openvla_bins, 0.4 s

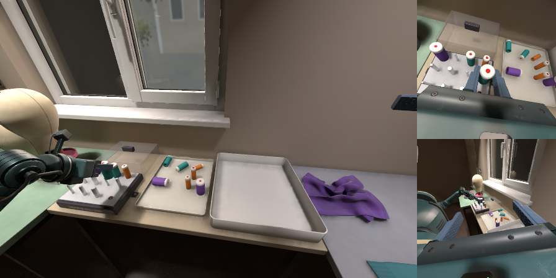R 251 -16 155, -87 -19 46, 48 -57 66, 110. L -363 96 483, 10 18 98, 99 7 -11, 28. Base. Camera 493, 0 -87 -50

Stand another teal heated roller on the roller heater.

128 128 128 128 128 128 255 130 137 150 128 128 128 2 128 128 128
